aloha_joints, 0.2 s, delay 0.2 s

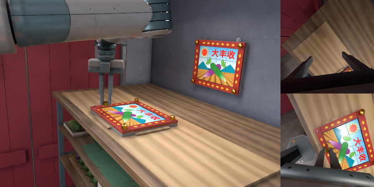R joints 97 4 -99 99 -85 81 31, 505 101 80, 0 -1 -100, 90 -44 0, 19. L joints 113 54 -113 85 104 -87 92, 649 436 172, 0 -1 -100, 89 -45 1, 128. Torso joints 633. Base. Camera 190 -777 350, 46 86 -24, 89 -46 4
[1.969, 0.936, -1.971, 1.484, 1.807, -1.510, 1.599, 1.00, 1.689, 0.061, -1.727, 1.735, -1.478, 1.410, 0.546, 0.15, 0.633, 0.000, 0.000, 0.000]

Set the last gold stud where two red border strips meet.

[1.970, 0.934, -1.971, 1.485, 1.808, -1.510, 1.601, 1.00, 1.656, -0.134, -1.724, 1.569, -1.491, 1.404, 0.578, 0.00, 0.633, 0.000, 0.000, 0.000]
